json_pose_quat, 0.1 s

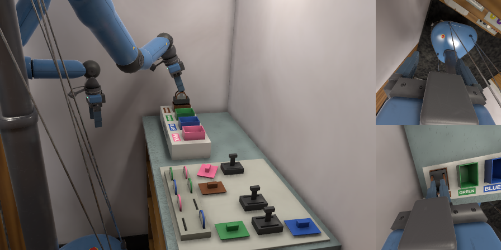R 554 174 176, 33 -9 -94, -27 -96 0, 11. L 165 210 64, 0 0 -100, 0 -100 0, 94. Base. Camera -62 -1143 617, 41 82 -40, 90 -44 2
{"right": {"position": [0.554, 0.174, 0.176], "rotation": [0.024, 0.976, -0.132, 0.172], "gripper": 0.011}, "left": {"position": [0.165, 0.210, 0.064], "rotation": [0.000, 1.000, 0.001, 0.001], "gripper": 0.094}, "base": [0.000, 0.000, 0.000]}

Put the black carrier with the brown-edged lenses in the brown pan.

{"right": {"position": [0.553, 0.173, 0.159], "gripper": 0.000}, "left": {"position": [0.165, 0.209, 0.064]}}
